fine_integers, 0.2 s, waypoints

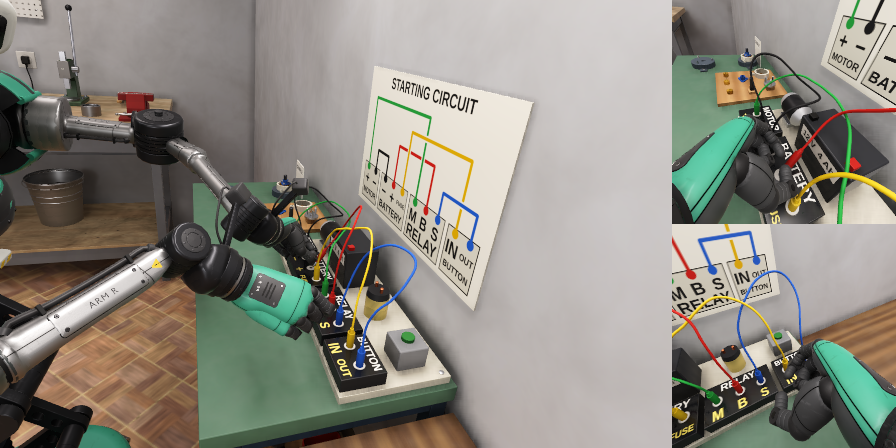R 608 -172 101, 41 55 -73, 80 -60 0, 8, tips 18 30 106, 18 64 108, 6 43 74, -10 40 66, -21 39 60. L 660 45 68, 67 0 -74, 0 -100 1, 3, tips 17 -34 107, 18 -61 108, 6 -43 74, -10 -40 66, -22 -39 60. Base. Camera 507 -683 482, 23 88 -41, 97 -21 9
60776,-17210,10092,-23694,-11949,-9354,849,1780,3034,10623,1752,6423,10802,643,4345,7426,-977,4004,6625,-2148,3877,5996,65978,4529,6811,29234,33,11350,330,1749,-3410,10658,1784,-6135,10824,647,-4346,7428,-1010,-3991,6598,-2166,-3913,5975,0,0,0

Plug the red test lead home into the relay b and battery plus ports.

60763,-17217,10097,-23693,-11947,-9355,858,1780,3026,10624,1733,6390,10795,641,4360,7406,-982,4011,6552,-2110,3923,5966,65965,4490,6960,29222,20,11354,63,1745,-3476,10655,1868,-5698,10841,642,-4384,7367,-1015,-3990,6605,-2121,-3922,5918,-5,5,-2
